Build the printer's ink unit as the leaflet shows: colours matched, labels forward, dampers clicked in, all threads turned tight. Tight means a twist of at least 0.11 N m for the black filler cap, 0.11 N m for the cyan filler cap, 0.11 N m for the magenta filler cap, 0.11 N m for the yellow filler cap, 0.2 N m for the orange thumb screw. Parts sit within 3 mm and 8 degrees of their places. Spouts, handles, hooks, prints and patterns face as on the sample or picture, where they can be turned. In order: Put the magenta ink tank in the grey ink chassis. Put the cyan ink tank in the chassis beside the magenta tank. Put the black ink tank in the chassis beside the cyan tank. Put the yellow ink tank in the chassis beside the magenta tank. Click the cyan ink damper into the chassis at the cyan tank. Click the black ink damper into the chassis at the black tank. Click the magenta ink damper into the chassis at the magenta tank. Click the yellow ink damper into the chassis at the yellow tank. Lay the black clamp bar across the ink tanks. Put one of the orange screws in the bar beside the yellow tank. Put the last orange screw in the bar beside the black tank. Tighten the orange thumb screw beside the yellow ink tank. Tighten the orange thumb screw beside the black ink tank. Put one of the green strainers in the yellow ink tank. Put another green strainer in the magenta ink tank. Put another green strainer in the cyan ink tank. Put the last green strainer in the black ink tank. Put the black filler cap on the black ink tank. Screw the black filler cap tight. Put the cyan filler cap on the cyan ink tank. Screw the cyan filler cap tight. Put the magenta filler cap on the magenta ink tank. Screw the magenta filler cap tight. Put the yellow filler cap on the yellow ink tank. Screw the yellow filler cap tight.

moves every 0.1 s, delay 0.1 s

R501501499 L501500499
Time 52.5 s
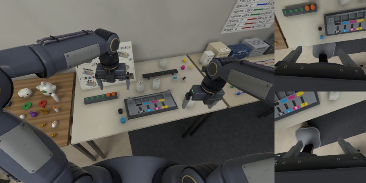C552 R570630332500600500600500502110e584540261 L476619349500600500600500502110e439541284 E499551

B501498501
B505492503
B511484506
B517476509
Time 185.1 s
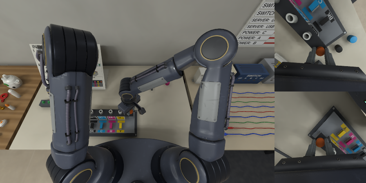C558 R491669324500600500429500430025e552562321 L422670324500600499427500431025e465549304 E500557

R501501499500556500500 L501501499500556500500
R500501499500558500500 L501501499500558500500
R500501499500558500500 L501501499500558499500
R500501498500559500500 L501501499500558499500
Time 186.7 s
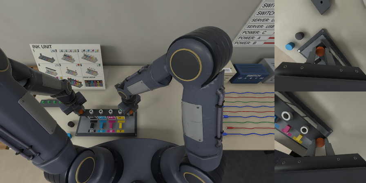C558 R492669324500600499582500557025e527547297 L423670324500600500583500556025e429543288 E500557

R499501500501559500500 L500501499500559500500
R500501500501558500500 L500501499500557500500
R500501500501558500500 L500501499500558500500
R500501500501559500500 L500501499500559500500
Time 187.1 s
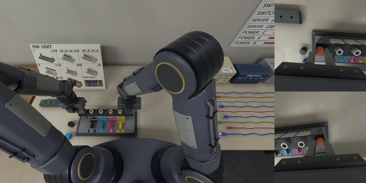C558 R491669324500600500598500478025e520547290 L423670324500600500597500476025e423544285 E500557

R500501500501559500500 L500501499500559500500
R500501500500558500500 L500501499500558500500
R501501500500559500500e476505479 L500501499500559500500
R501501499500558500500 L500501499500558500500
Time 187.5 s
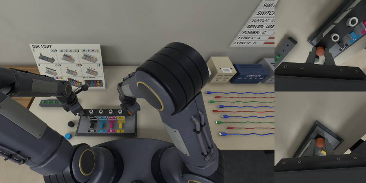C558 R491670324500600500549500413025e511548283 L423670324500600500547500412025e419545284 E500557

R501501499500559499500 L501501499500559500500
R501501499500557499500 L501501499500558500500
R501501499500558499500 L501501499500559500500
R501501498500559500500 L501501499500559500500
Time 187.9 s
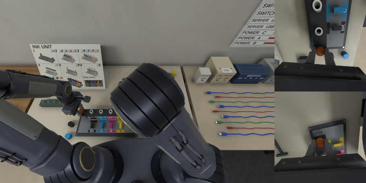C558 R491670325500600500468500405025e502552275 L423670324500600500466500406025e415546282 E500557

R501501498500559500500 L501501499500559500500
R501501499500553500500 L501501499500553500500
R501501499500532500500 L501501499500533500500
R500501499500512500500
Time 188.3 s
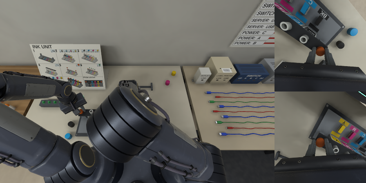C558 R492670324500600500411500455025e495557269 L423670324500600500410500457025e412547281 E500557

hold
hold
R500501499500499500510 L501501499500500500510
hold
hold
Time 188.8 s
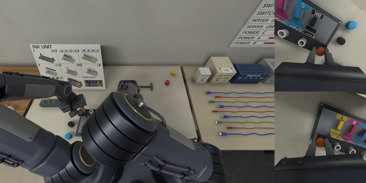C558 R491670325500600500409500460025e495557269 L423670324500600500408500461025e412547281 E500557

hold
hold
hold
R502501499500495500500 L501500500500494500500
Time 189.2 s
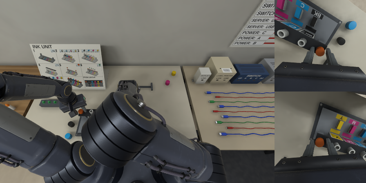C558 R491670324500600500409500459035e495557269 L423670324500600500408500461035e412547281 E500557

R502501499500476500500 L501500500500474500500
R502501499500456500500 L501500499500454500500
R501500499500446500500 L501501499500444500500
R501500499500444500500 L501501499500442500500
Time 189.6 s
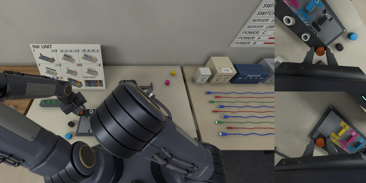C558 R492670324500600500441500419035e500553273 L423670324500600500442500419035e414546282 E500557

R501500499500444500500 L501501499500442500500
R501501499500443500500 L500500499500440501500
R501501499500444501500 L501500498500441501500
R501501500500445501500 L501500499500442500500
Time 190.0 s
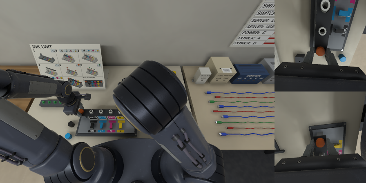C558 R492670324500600500518500402035e509549280 L423670324500600500522500402035e418545284 E500557

R501500499500445500500 L501501499500442500500
R500501499500445500500 L501501499500442500500
R501501499500445500500 L501500498500442500500
R501501499500445500500 L501500499500442500500
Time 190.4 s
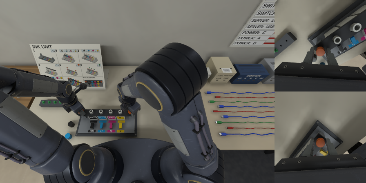C558 R491670324500600500583500445035e517547288 L423670324500600500587500451035e422544285 E500557

R501500499500445500500 L501501499500442500500
R501501499500445500500 L501501499500443500500
R501501500500445500500 L501500499500442500500e516497505
R501501499500445500500 L502500500500442500500
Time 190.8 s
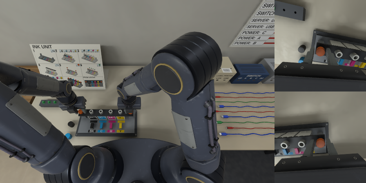C558 R491670324500600500598500521035e524547294 L423670324500600500595500532035e427543287 E500557

R501500499500445500500 L502500500500442500500
R501500499500445500500 L501501499500442500500
R501501499500444500500 L501501499500441500500
R501501499500444500500 L501501499500441500500
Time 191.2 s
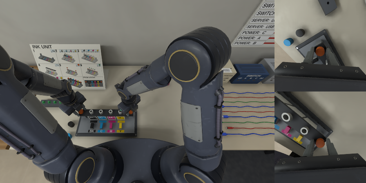C558 R491670324500600500553500585035e531548301 L423670324500600500539500592035e434542290 E500557

R501501499500445500500 L501500500500443500500
R501501499500444500500 L500500499500442500500
R501501499500445500500 L500501499500442500500
R501501499500444500500 L501501499499441500500
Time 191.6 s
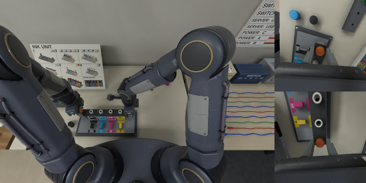C558 R491670324500600500476500597035e538551307 L423670324500600500458500591035e442542293 E500557

R501501499500445500500 L501501500499443500500
R501501499500444500500 L500500500500442501500
R500501499500444500500 L500501499500442501500
R500501499500444500500 L501501498500442501500
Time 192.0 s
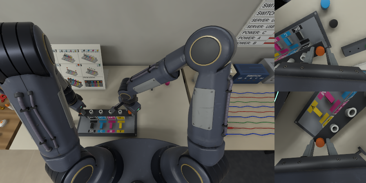C558 R491670324500600500414500550035e544555314 L423670324500600499405500530035e452544298 E500557

R501501499500445500500 L501501499500442500500
R501501499500444500500 L500500499500447500500
R500501499500443500500 L500501500500466500500
R500501499500445500500 L500501499
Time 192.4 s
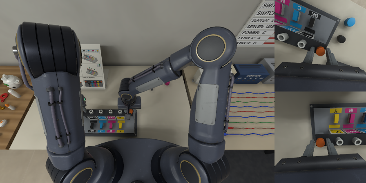C558 R491670324500600500404500473035e550560319 L422670324500600499408500461035e461548303 E500557

R500501499500445500500
R501500499500449500500
R501501499500468500500
hold
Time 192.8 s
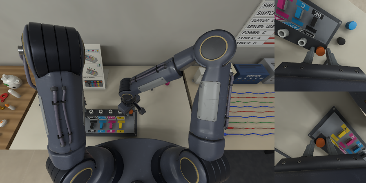C558 R491670324500600500441500420035e554564323 L422670324500600499408500461035e461548303 E500557

hold
R500500499500501500482 L501501499500500500482
hold
hold
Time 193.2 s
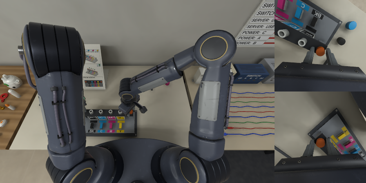C558 R491670324500600500441500419033e554564323 L423670324500600499408500461035e462548303 E500557

R500501499
hold
hold
L501501499501500500492
R500501499500514500500 L501501499501514500500
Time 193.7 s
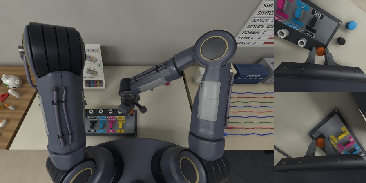C558 R491670324500600500441500419025e554564323 L423670324500600500408500461025e462548303 E500557

R500501499500537500500 L501501499500537500500
R500501499500553500500 L501501499500554500500
R500501499501557500500 L501501499500558500500
R500501499501558500500 L501501499500559500500
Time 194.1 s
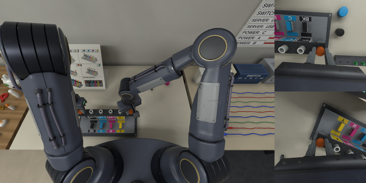C558 R491670324500600500405500470025e550560320 L423670324500600500403500523025e453545299 E500557

R500501499500559500500 L501501499500560499500
R500501499500559500500 L501501499500559499500
R500501499500558500500 L501501499500558499500
R500501499500559500500 L501501499500559499500
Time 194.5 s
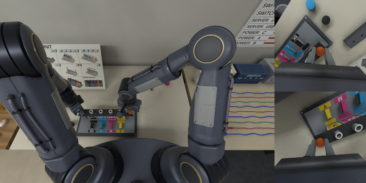C558 R491670324500600500414500551025e544555314 L423670324499600500453500588025e444543294 E500557

R500501499500558500500e483488482 L501501499500558499500
R500501499500559500500 L501501499500558499500
R500501499500558500500 L501501499500558499500
R500501499500559500500 L501501499500559499500
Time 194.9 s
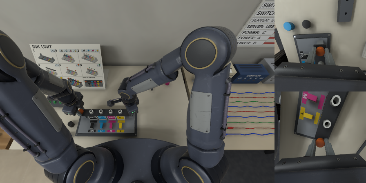C558 R491670324500600500480500598025e538551307 L423670324500600500534500594025e435542291 E500557

R500501499500559500500 L501501499500559500500
R500501499500559500500 L501501499500559500500
R500501499500559500500 L501501499500559500500
R500501499500558500500 L501501499500558500500
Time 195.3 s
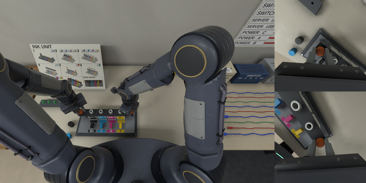C558 R492670324500600500561500579025e531548300 L423670324500600500593500537025e428543288 E500557

R500501499500557500500 L501501499500557500500
R500501499500557500500 L500501499500557500500
R500501499500558500500 L500501499500558500500
R500501499500558500500 L500501499500558500500
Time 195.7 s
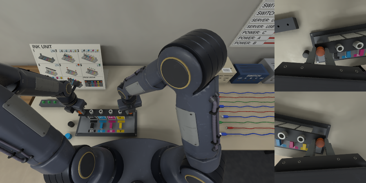C558 R491670324500600500600500509025e523547294 L423670324500600500590500457025e422544285 E500557

R500501499500559500500 L500501499500559500500
R500501499500560500500 L500501499500559500500
R500501499500559500500 L500501499500559500500
R500501499500558500500 L501501499500559500500
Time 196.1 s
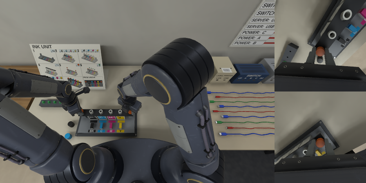C558 R491670324500600500573500432025e515547286 L423670324500600500528500404025e418545284 E500557

R500501499500559500500 L501501499500559500500
R500501499500559500500 L501501499500558500500
R500501499500558500510 L501501499500558500510
R500501499500544500500 L501501499500544500500
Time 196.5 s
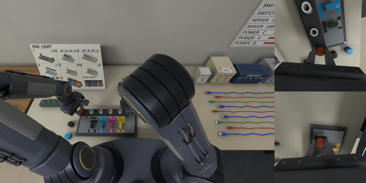C558 R492670324500600500498500400025e507550279 L423670324500600500447500415025e414546282 E500557

R500501499500521500500 L501500499500521500500
L501500499500506500500
hold
hold
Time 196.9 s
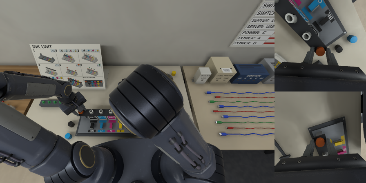C558 R491670325500600500479500402035e505551277 L423670324500600500432500427035e414547282 E500557

L501501500500499500500
R502501499500486500500 L501501500500485500500
R501501499500464500500 L501501499500463500500
R501501499500448500500 L501500499500448500500
R501501499500442500500 L501500499500443501500
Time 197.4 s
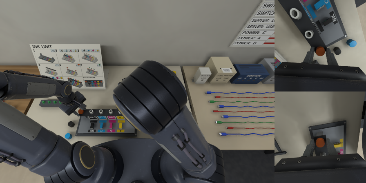C558 R491670324500600500512500401035e509549281 L423670324501600500459500409035e415546283 E500557

R501500499500442500500 L501501499500442501500
R501500499500443500500 L501501498500443500500
R501501499500443500500 L501501498500442500500
R501501499500443500500 L501500499500442500500
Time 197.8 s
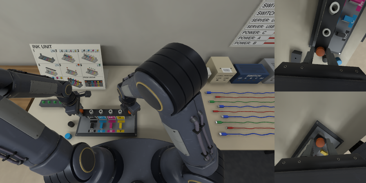C558 R491670324500600500581500442035e518547288 L423670324500600500540500408035e419545284 E500557

R501501499500443500500 L501500499500443500500
R501500499500443500500 L501500499500444500500
R501501499500444500500 L501501499500444500500
R501501499500444500500 L501501499500443500500
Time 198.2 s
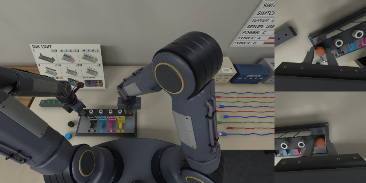C558 R491670324500600500598500520035e525547295 L423670324500600500594500466035e423544286 E500557

R501501499500443500500 L501501499500442500500
R501500499500443500500 L502500499500443500500
R501501499500442500500 L501500499500442500500
R501501499500442500500 L501500500499442500500
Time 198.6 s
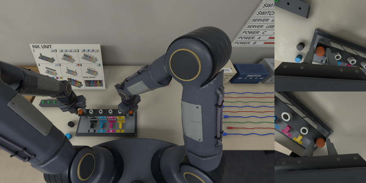C558 R491670324500600500552500585035e533549302 L423670324500600500589500546035e428543287 E500557

R501501499500442500500 L501501500499442500500e520498508
R501501499500444500500 L501501500500443501500
R501501499500443500500 L501501499500443501500
R501501499500442500500 L501500499500443500500
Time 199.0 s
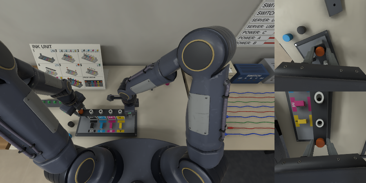C558 R491670324500600500473500596035e540552309 L423670324500600500526500597035e436542291 E500557

R500501499500443500500 L501500499500444500500
R500501499500442500500 L501501499500442500500
R501501499500444500500 L500501499500443501500
R501501499500444500500 L500501499500444501500
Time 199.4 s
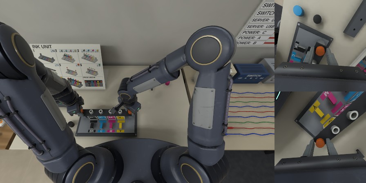C558 R491670324500600500411500545035e546556315 L423670324501600499447501585035e444543295 E500557

R501501499500443500500 L500500500500443500500
R500500499500442501500e512509511 L500501499500443500500
R500501499500442501500 L500501499500443500500
R501501499500443500500 L501501499500443501500
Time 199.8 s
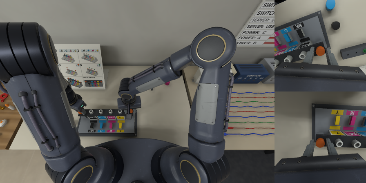C558 R491670324500600500406500466035e551561320 L423670324500600499402500519035e454545300 E500557

R501501499500457500500 L501501499500457501500
R501501499500479500500 L501500499500479500500
hold
hold
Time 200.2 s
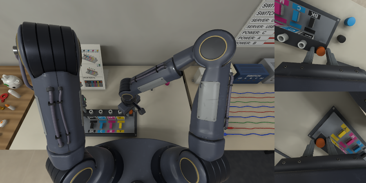C558 R491670324500600500434500425035e553564323 L423670324500600499405500470035e460547302 E500557

R500500499500500500482 L500501499500501500482
hold
hold
hold
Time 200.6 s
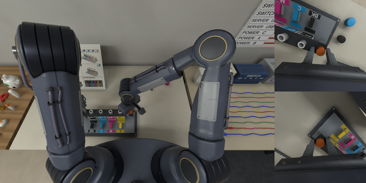C558 R491670324500600500434500425031e553564323 L422670324500600499404500470027e460547302 E500557

R500501499
hold
R500501499500501500492 L501501499500500500492
R500501499500514500500 L501501499500514500500
R500501499501535500500 L501501499500535500500
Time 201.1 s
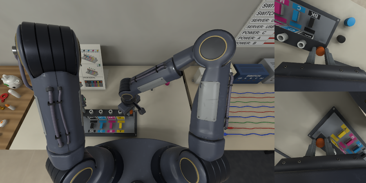C558 R491670324500600500432500427025e552563322 L422670324500600499404500472025e459547302 E500557

R500501499501550500500 L501501499500550500500
R500501499501556500500 L501501499500556500500
R500501499500557500500 L501501499501558500500
R500501499500555500500 L501501499501556499500e473494486
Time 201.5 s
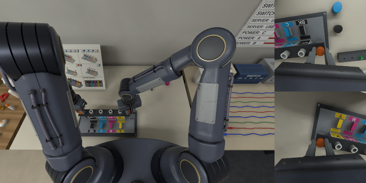C558 R491670324500600500401500488025e548558318 L423670324500600499409500541025e450544297 E500557

R501501499500555500500 L501501499500555499500
R501501499500555500500 L501501499500556500500
R501501499500557500500 L501501499500557499500
R501501499500557500500 L501501499500556499500
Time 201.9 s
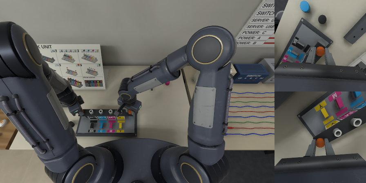C558 R491670324500600500422500563025e542554312 L423670324500600500466500594025e440542293 E500557

R501501499500556500500 L501501499500555499500
R501501499500556500500 L501501499500556500500
R501501499500555499500 L501501499500555500500
R501501499500555499500 L501501499500555500500
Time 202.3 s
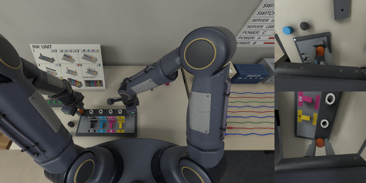C558 R491670324499600500491500600025e536550306 L423670324500600500544500590025e433542290 E500557

R501501499500555500500 L501501499500555500500
R501501499500556500500 L501501499500556500500
R501501499500556500500 L501501499500556500500
R501501499500556500500 L501501499500557500500
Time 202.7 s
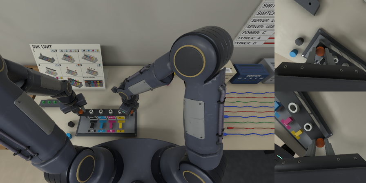C558 R491670324500600500565500576025e530548300 L423670324500600500595500532025e427543287 E500557

R501501499500556500500 L501501499500556500500
R501501499500556500500 L501501499500556500500
R500501499500556500500 L501501499500556500500
R500501499500555500500 L501501499500555500500
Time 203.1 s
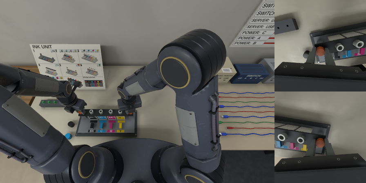C558 R492670324500600500600500506025e523547293 L423670324500600500588500453025e422544285 E500557

R500501499500555500500 L501501499500555500500
R500501499500555500500 L501501499500555500500
R500501499500556500500 L501501499500556500500
R500501499500555500500 L501501499500556500500
